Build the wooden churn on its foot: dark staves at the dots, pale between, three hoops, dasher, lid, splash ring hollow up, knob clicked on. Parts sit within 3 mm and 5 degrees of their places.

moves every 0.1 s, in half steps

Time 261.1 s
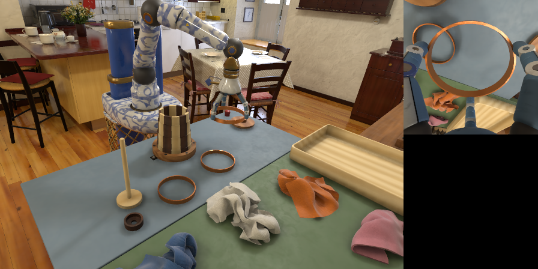C529 R527603491501600500579500561140t500421646i568538646m432538646e452514515

R416438507
R416436507
R414438506
R410450500
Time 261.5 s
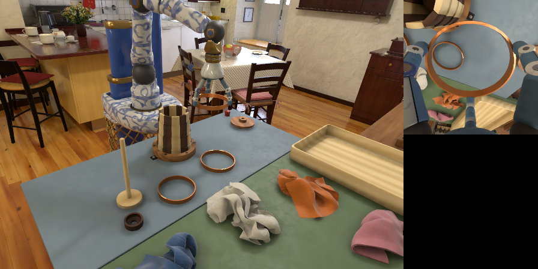C529 R509590492501600500579500561140t500421646i568538646m432538646e440505532

R407464493
R405488481503500503500
R404510470
R412528462
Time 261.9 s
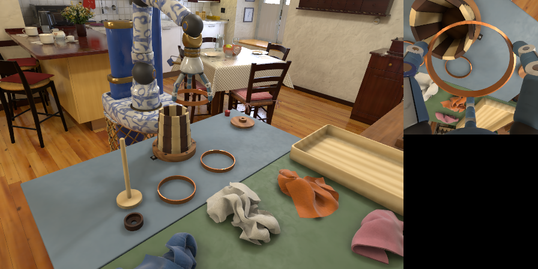C529 R489587489500600501579499561140t500421646i568538646m432538646e438501548

R422534462
R441530469
R461520479
R480510490
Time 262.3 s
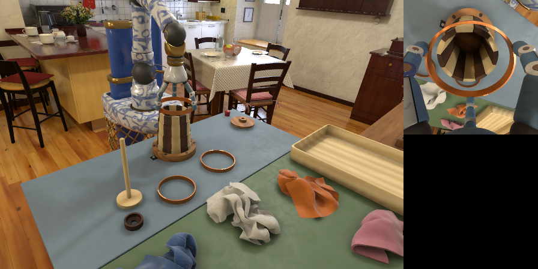C529 R476593482500600501579499561140t500421646i568538646m432538646e437501547

hold
hold
hold
R497508501498500499500
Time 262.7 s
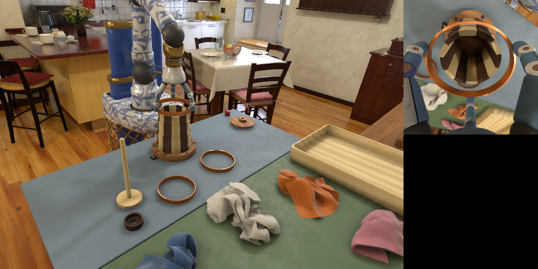C529 R475594482500600501579500561140t500421646i568538646m432538646e436502547

R497520501
R499534502
R500546500
R500550500
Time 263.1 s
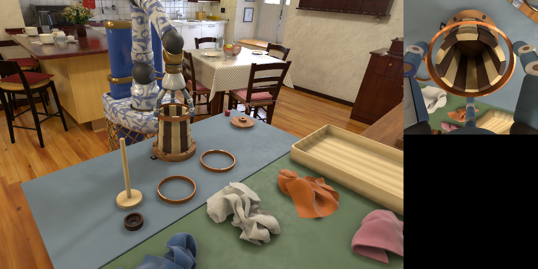C529 R475601482500600500579500561140t500421646i568538646m432538646e436502544

R500548500
R500538500e489504472
R500526500e489502479
R500512500
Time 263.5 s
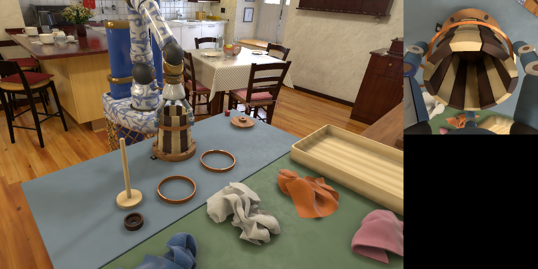C529 R475609482500600500579500561140t500421646i568538646m432538646e434503537

hold
hold
hold
R500500500501500498500t500503501i497499501m503499501
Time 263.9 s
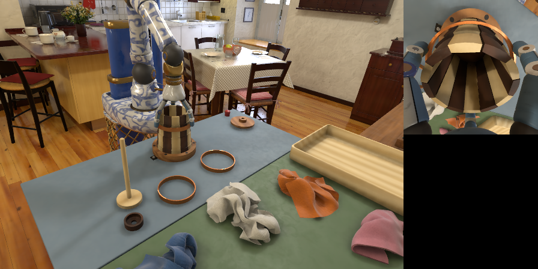C529 R475610482500600500579500561140t500421646i568538646m432538646e434503537

R500498500t500501500i499500500m501500500
R498482499t500499500i501500500m500500501
R500464500t500499500i501500500m500500501
R499448502t500498500i501501500m499500500
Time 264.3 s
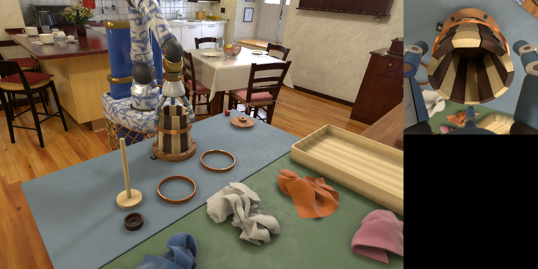C529 R475605482501600500579499561142t500420646i570539646m430539646e434502540

R499444502t500497500i503502500m498501500
R500450500i502502501
R500464500
R500482500t500500501i499500501m500501501
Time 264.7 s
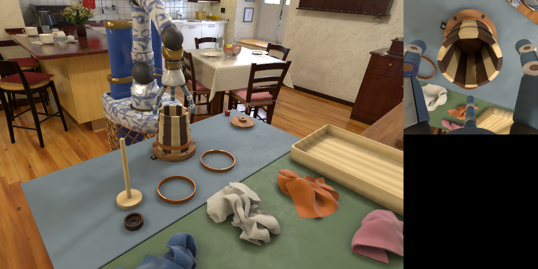C529 R475596482501600500579499561142t500417646i572541646m428540646e436501547

Rt500501501
hold
Rm501500500
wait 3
R501502498
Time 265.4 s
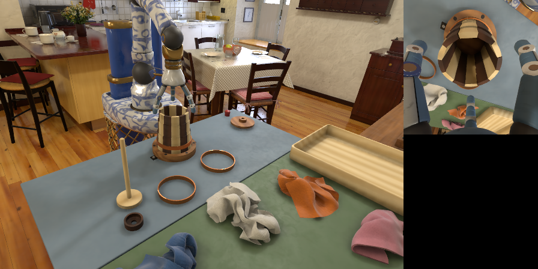C529 R475596482501600500579499561142t500418647i571541646m429541647e436501547

hold
hold
hold
R513488483
